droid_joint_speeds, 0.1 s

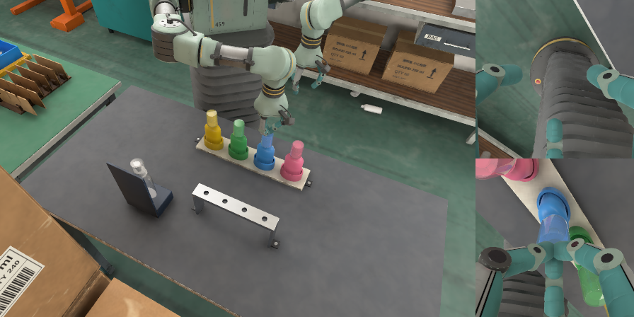R joints 98 7 -97 74 -114 105 -42, 549 12 182, 0 0 -100, -26 -97 0, 0, tips 0 -7 144, 5 2 144, -5 2 144. L joints 120 41 -116 127 -100 87 7, 387 181 205, 0 0 -100, 69 -73 0, 70, tips 0 43 147, 37 -21 147, -37 -22 147. Torso joints 408. Base. Camera 1153 -241 861, -60 16 -79, 24 97 1

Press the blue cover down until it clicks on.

[0.04, -0.01, 0.01, -0.01, 0.02, 0.03, -0.02, 0.99, 0.000, -0.031, 0.019, 0.037, 0.022, 0.024, -0.037, 0.022, 0.024, 0.00, 0.00, 0.00, 0.00, 0.00, 0.00, 0.00, 0.51, 0.000, 0.000, 0.000, 0.000, 0.000, 0.000, 0.000, 0.000, 0.000, 0.000, 0.000, 0.000, 0.00]
